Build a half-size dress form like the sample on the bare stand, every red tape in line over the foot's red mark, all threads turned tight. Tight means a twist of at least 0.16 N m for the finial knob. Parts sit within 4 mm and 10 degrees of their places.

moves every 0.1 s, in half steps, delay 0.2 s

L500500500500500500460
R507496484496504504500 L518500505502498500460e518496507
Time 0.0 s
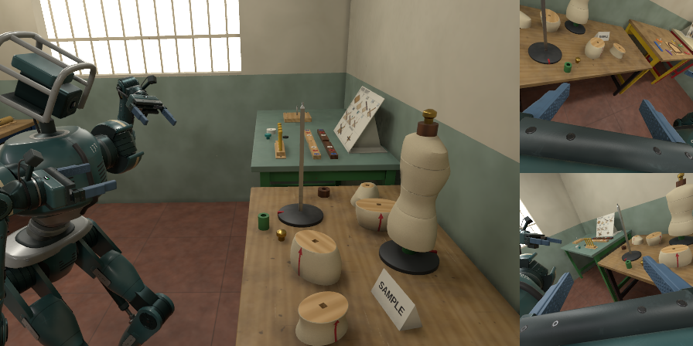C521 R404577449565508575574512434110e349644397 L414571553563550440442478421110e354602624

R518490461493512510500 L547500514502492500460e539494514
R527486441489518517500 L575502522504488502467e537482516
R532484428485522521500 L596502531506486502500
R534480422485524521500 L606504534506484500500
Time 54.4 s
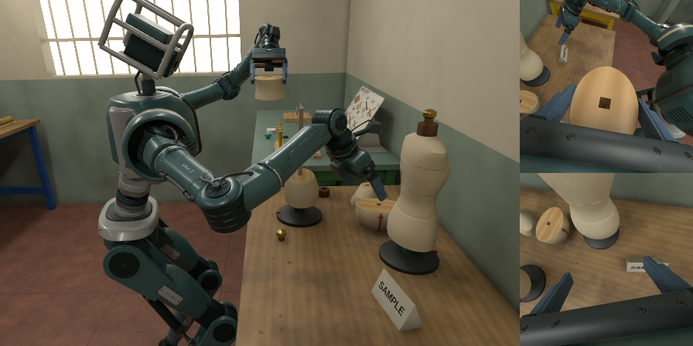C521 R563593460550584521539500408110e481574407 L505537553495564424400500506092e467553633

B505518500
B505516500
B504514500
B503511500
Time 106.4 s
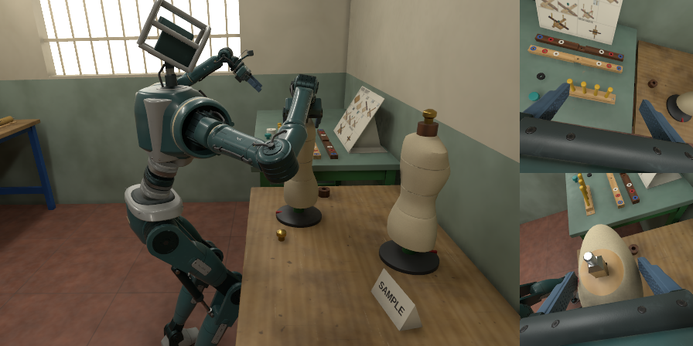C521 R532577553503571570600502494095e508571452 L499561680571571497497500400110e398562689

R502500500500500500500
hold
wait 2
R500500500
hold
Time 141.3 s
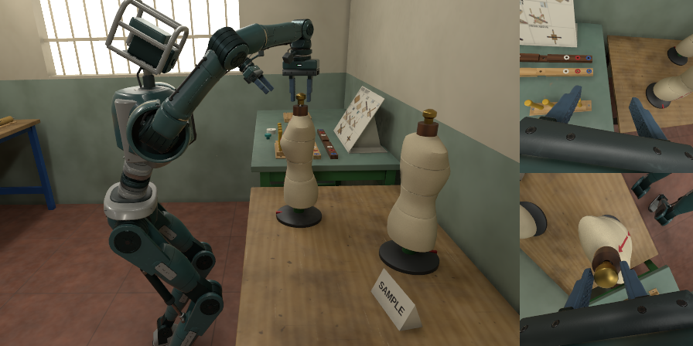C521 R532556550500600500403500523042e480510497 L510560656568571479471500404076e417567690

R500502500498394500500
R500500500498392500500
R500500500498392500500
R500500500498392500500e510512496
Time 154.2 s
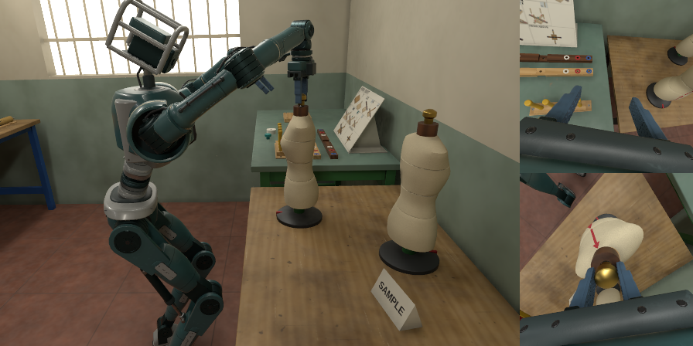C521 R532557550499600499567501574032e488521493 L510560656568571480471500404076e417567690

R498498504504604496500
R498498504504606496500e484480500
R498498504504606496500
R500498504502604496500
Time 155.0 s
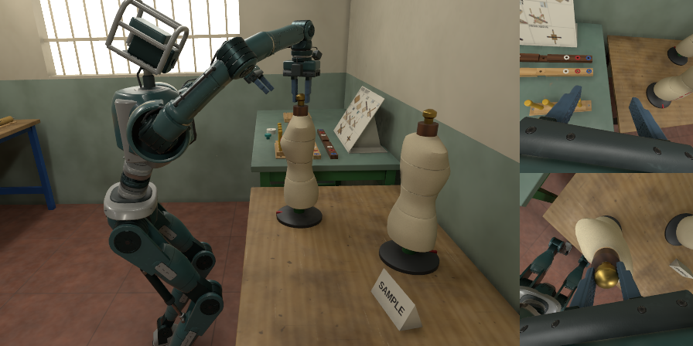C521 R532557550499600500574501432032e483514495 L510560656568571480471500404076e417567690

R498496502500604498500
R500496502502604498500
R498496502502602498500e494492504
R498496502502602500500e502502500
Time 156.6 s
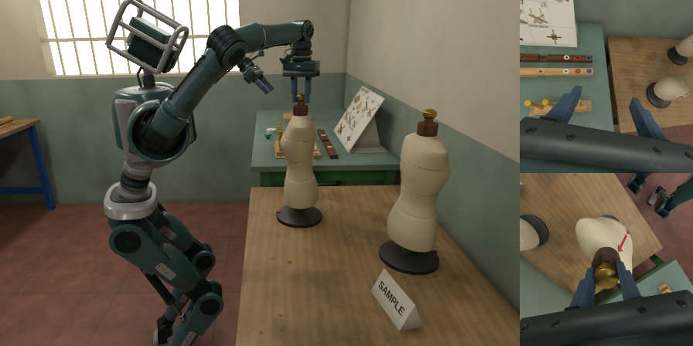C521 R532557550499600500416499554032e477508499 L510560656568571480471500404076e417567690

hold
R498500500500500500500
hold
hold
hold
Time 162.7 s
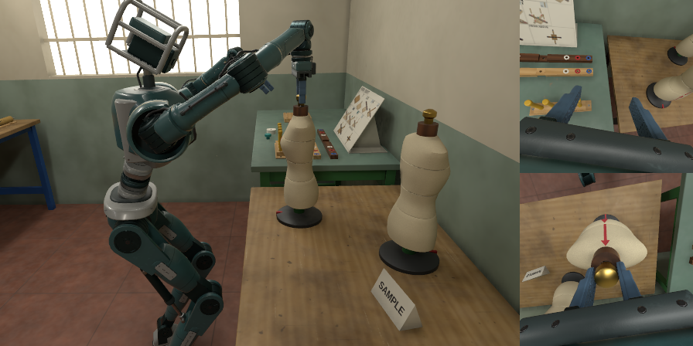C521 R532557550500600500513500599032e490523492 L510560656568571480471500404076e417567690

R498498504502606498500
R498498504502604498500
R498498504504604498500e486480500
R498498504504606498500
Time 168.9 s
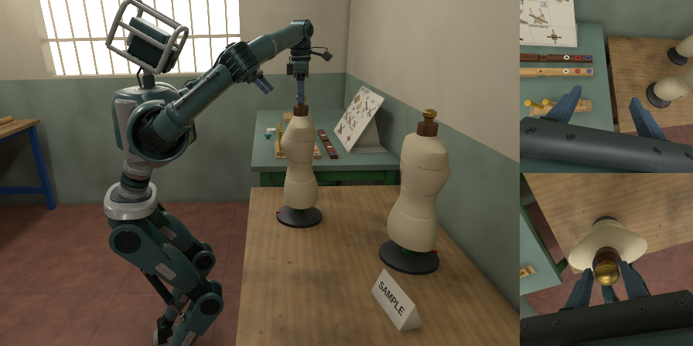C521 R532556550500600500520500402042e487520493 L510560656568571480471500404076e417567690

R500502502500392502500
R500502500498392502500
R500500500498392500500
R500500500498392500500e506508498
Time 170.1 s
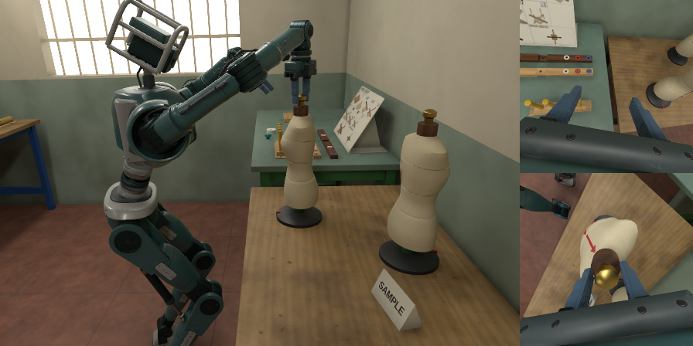C521 R532556550500600500554500584042e491525492 L510560656568571480471500404076e417567690

R500500500500390502500
R500500500500396500500
R500500500498430500500
R500500500498472500500
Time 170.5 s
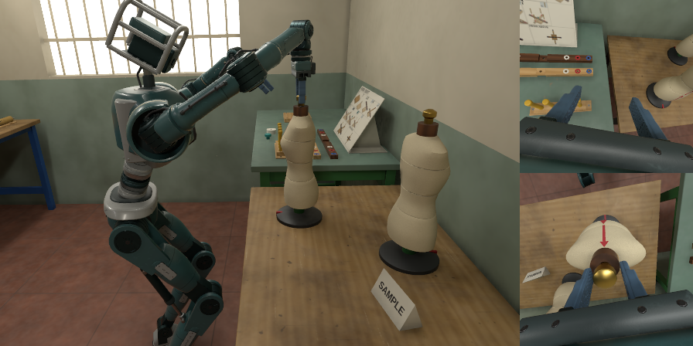C521 R532556550500600500475500597042e491526492 L510560656568571479471500404076e417566690

hold
R500500500500500500460
R500500498500500500460
R500500500500500500460
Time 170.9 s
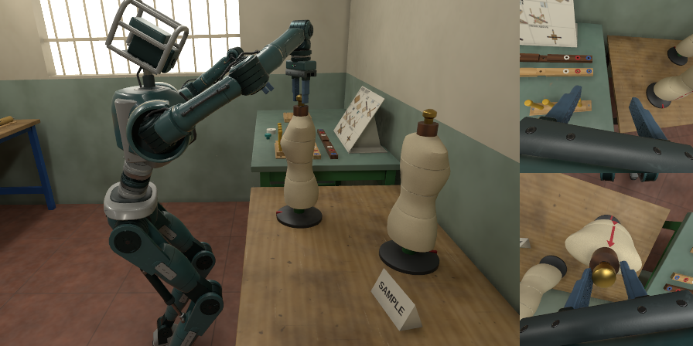C521 R532556550500600500455500589042e492526493 L510560656568571479471500404076e417566690

R498500502500500500467
R498500504500504500500
R498500504500538500500
R498500504502582500500e490484502
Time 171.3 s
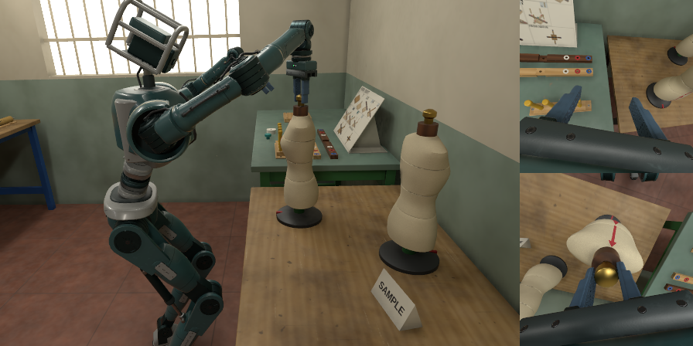C521 R532556550500600500456500590032e492526492 L510560656568571480471500404076e417566690

R498500504502604500500
R498500504502610500500
R498500504502612498500
R498500504502612498500e488482500
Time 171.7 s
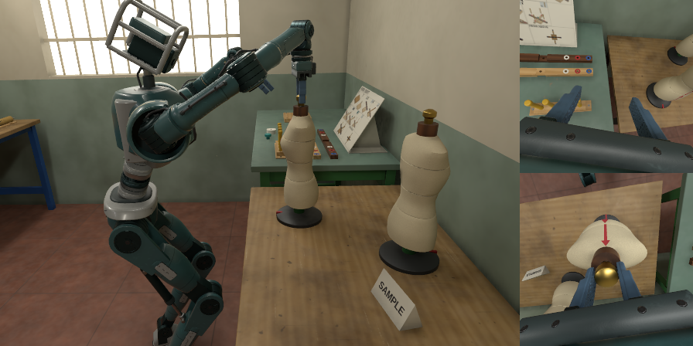C521 R532556550500600499513501599032e490523493 L510560656568571480471500404076e417567690

R498498504504610498500
R498498504504610498500
R498498504504612498500
R498498502504612496500e486480500
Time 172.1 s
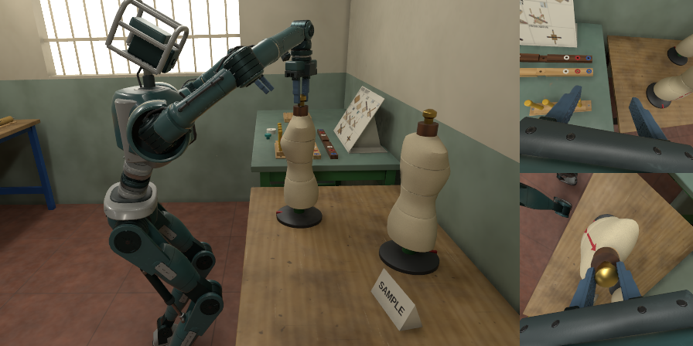C521 R532557550499600499588501548032e488520493 L510560656568571480471500404076e417567690

R498498502502612496500
R500498502502610496500
R500498502502610496500e482476506
R498496502500612496500
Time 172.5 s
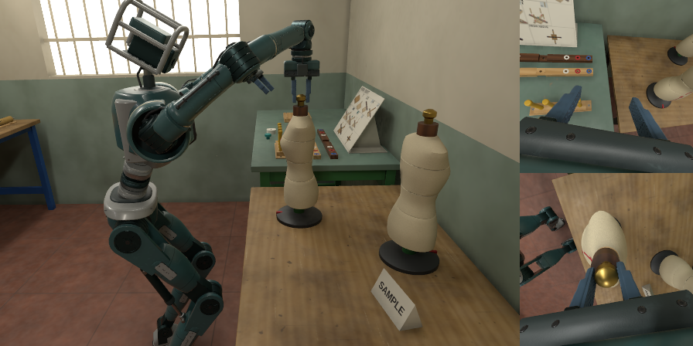C521 R532557550499600500597501477032e485517494 L510560656568571480471500404076e417567690

R498496502500612498500
R498496502500610498500
R498496502500610498500
R498496502502608498500
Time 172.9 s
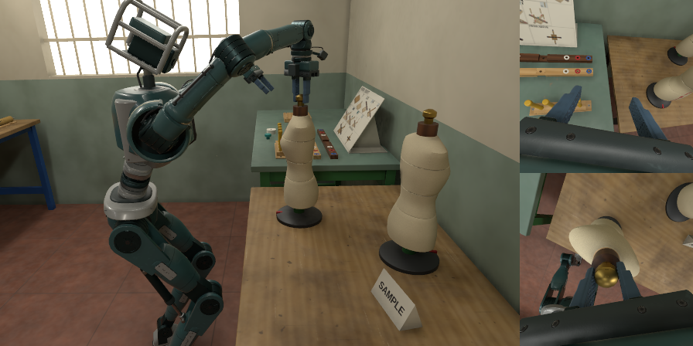C521 R532557550499600500548501412032e482513495 L510560656568571480471500404076e417567690

R498496502502580498500
R498496502500546498500e498496502
R498496504500528500500
R498496502502524500500
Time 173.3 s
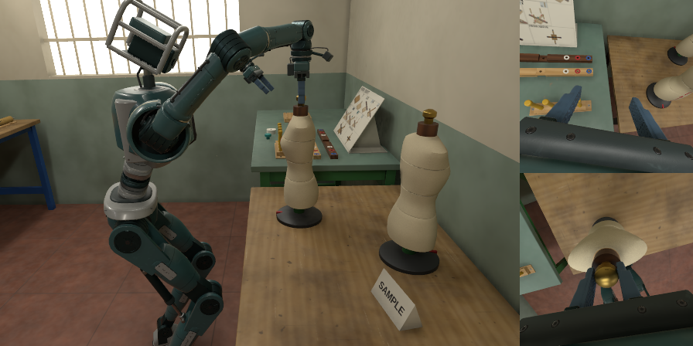C521 R532557550500600500483500402032e480511497 L510560656568571480471500404076e417566690

R496496502502524500500
R498496504502522500500
R498496504502522500500
R498496504502524500500e504506496
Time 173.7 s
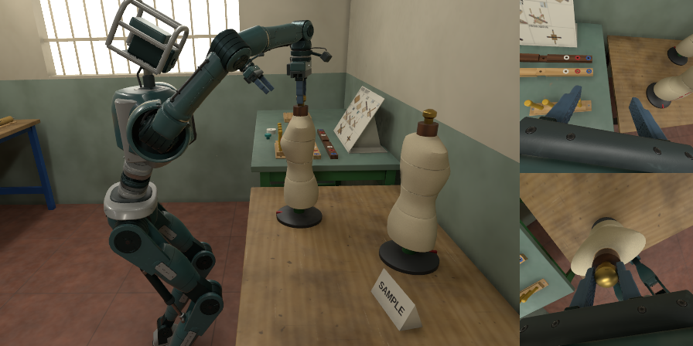C521 R532557550500600499465499406032e480510497 L510560656568571480471500404076e417566690

R496496504502522500500
R498496502502522500500
R498496502502524500500
R500494504502524498500
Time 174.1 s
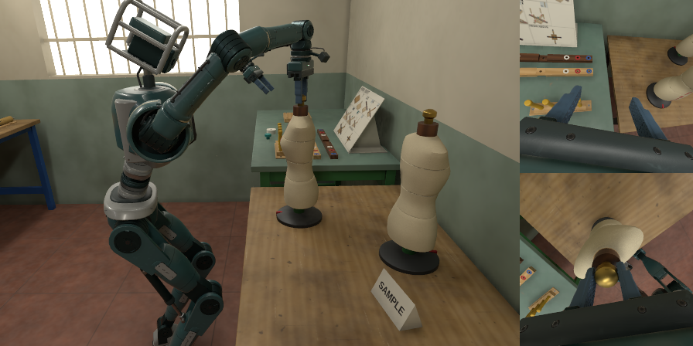C521 R532557550500600499450499414032e480511497 L510560656568571480471500404076e417567690

R500494504502518498500
R500494502502512498500
R500494502502510498500
R500500500500496500500
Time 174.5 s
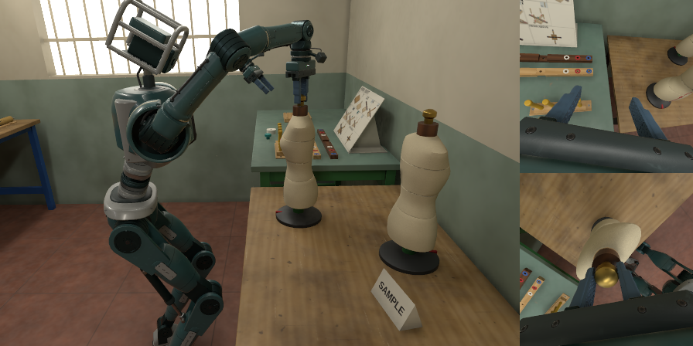C521 R532557550499600499438499422032e480511497 L510560656568571480471500404076e417567690

hold
hold
hold
hold
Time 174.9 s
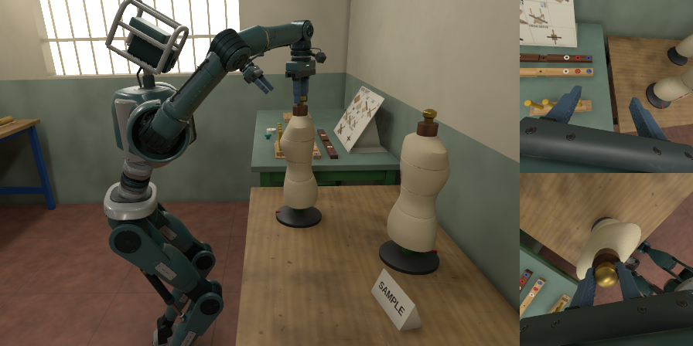C521 R532557550499600499438499422032e480511497 L510560656568571479471500404076e417566690

R500500500500506500500
R500500500500512500500
R500500500500516500500
R500500500500516500500
R500500500500512500500e504504498
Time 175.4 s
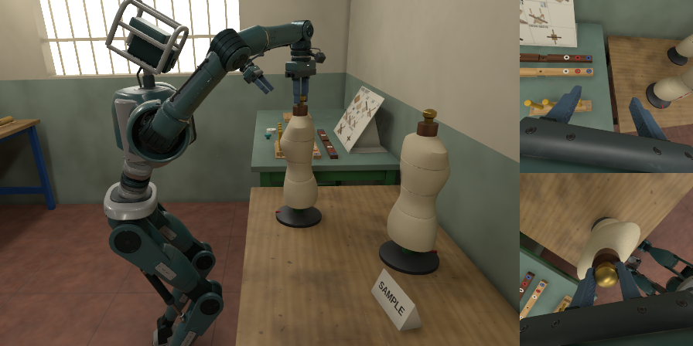C521 R532557550499600499433499426032e480510497 L510560656568571480471500404076e417567690

hold
hold
R500500500500506500500
R500500500500514500500
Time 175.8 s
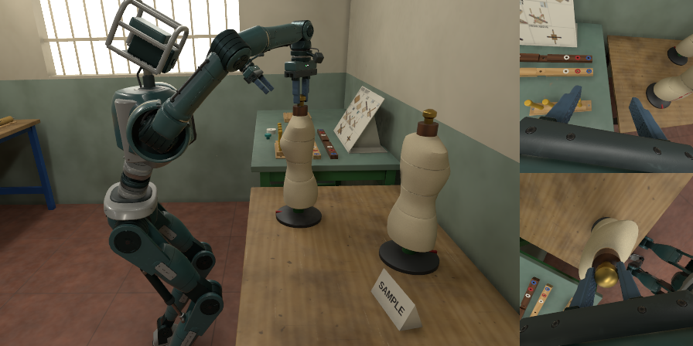C521 R532557550499600499429499430032e480511497 L510560656568571480471500404076e417567690

R500500500500516500500
R500500500500514500500
R500500500500510500500
hold
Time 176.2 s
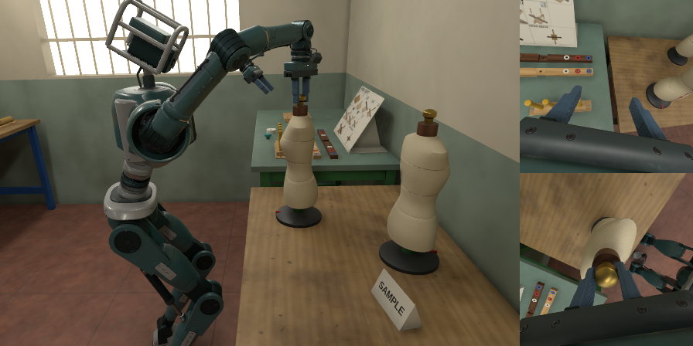C521 R532557550499600499422499437032e480511497 L510560656568571480471500404076e417567690

hold
R500500500500506500500
R500500500500514500500e502502496
R500500500500516498500
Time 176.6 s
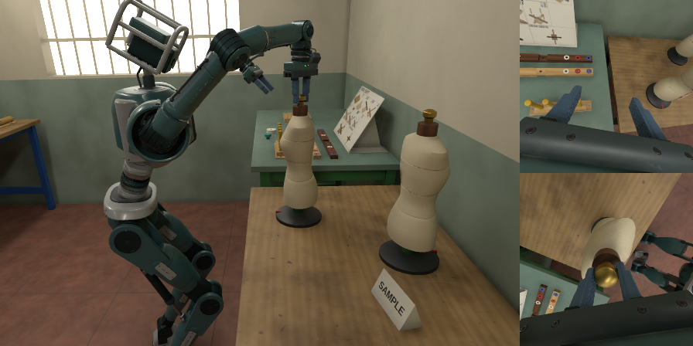C521 R532557550499600499419498442032e480510498 L510560656568571479471500404076e417567690

R500500500500514498500e504506494
R500500502502510500500
R500500502502504500500
hold
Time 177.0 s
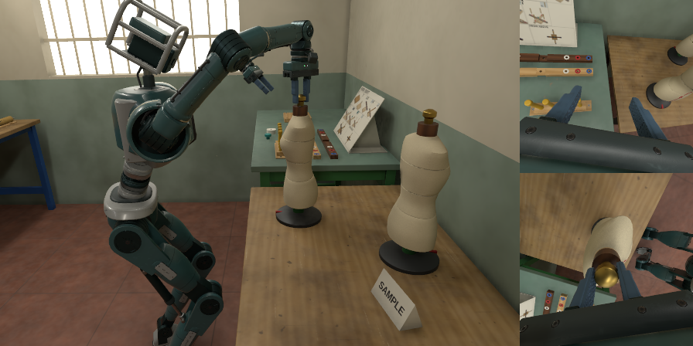C521 R532557550499600499414499449032e481512497 L510560656568571480471500404076e417567690

hold
R500500500500506498500
R500500500500512498500
R500500500500516498500
R500500502502516498500
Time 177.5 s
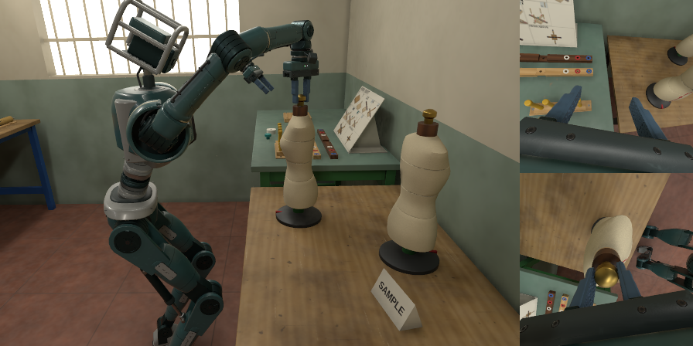C521 R532557550499600499412499452032e481511497 L510560656568571480471500404076e417567690

hold
hold
hold
R500500500500500498527
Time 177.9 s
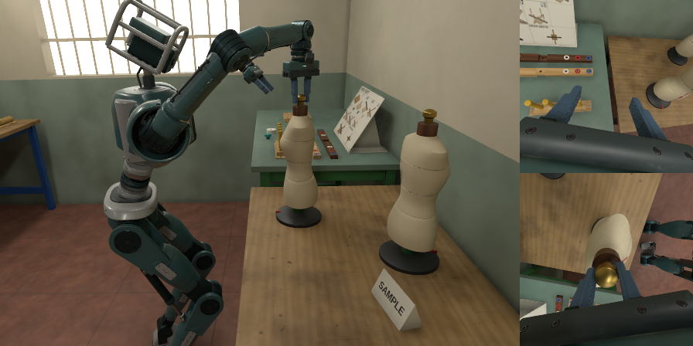C521 R532557550499600499409498459032e480511497 L510560656568571480471500404076e417567690

hold
hold
hold
hold
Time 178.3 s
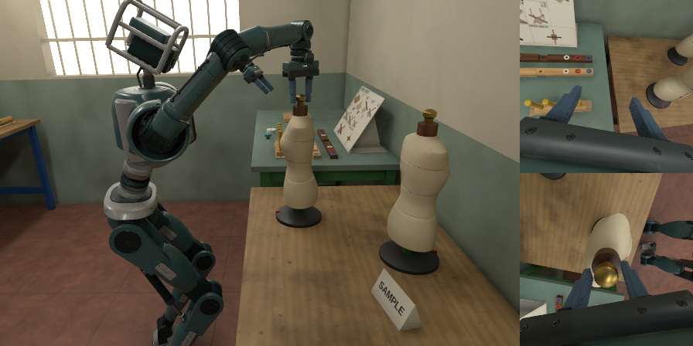C521 R532557550499600499409499459054e480511497 L510560656568571479471500404076e417567690

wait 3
R500500500500500500460
R500500500500500500460
R500500500500500500460
R500500500500500500460
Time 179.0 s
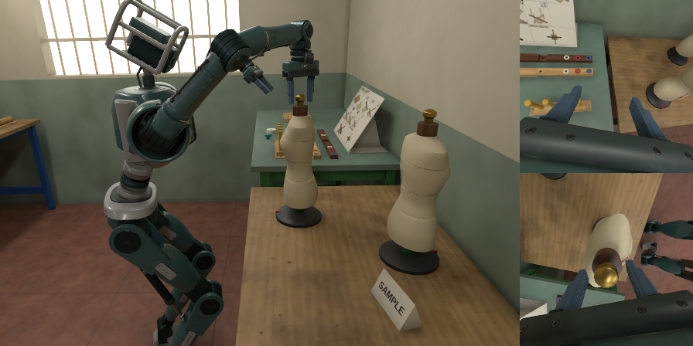C521 R532557550500600499409499459054e480511497 L510560656568571480471500404076e417567690

R500500500500500500460
hold
hold
hold
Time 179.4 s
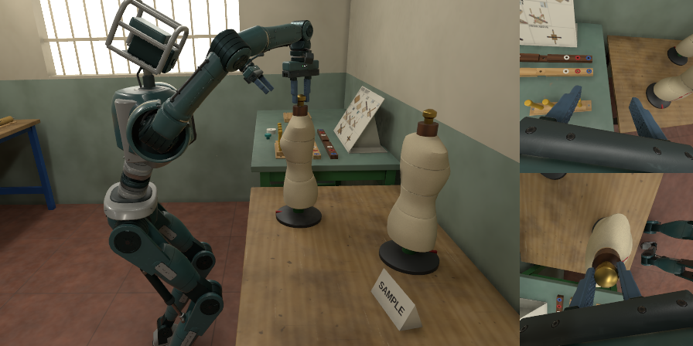C521 R532557550500600499409499459032e480511497 L510560656568571479471500404076e417567690

hold
hold
R500500500500500500511
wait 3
R500500500500480502500
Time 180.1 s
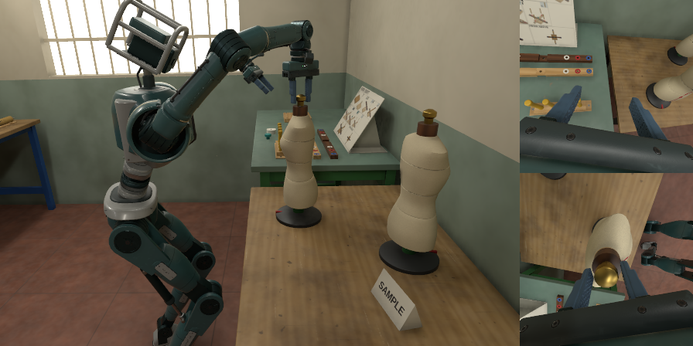C521 R532557550500600499409499459043e480511497 L510560656568571480471500404076e417567690

R500500500500442502500
R500500500500416500500
R500500500500406500500
R500500500498406502500
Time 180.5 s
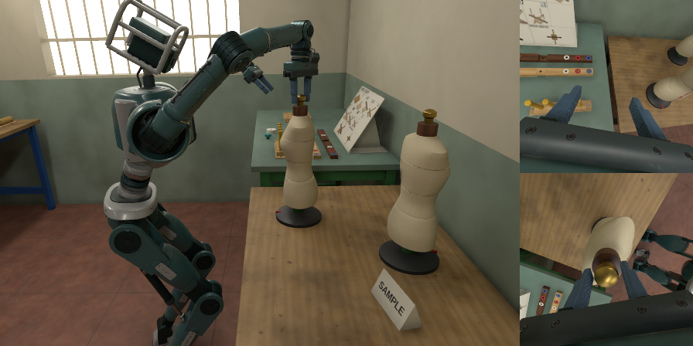C521 R532557550500600499430499429043e482513495 L510560656568571479471500404076e417567690

R500502500498406502500
R500502500500428502500e506508498
R500500500500466500500
hold
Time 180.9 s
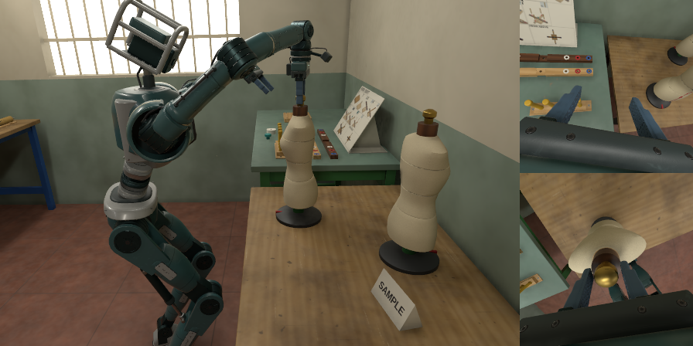C521 R532557550499600499488499401043e485516494 L510560656568571480471500404076e417567690

hold
R500500500500500500460
R500500500500500500460
R500500500500500500460
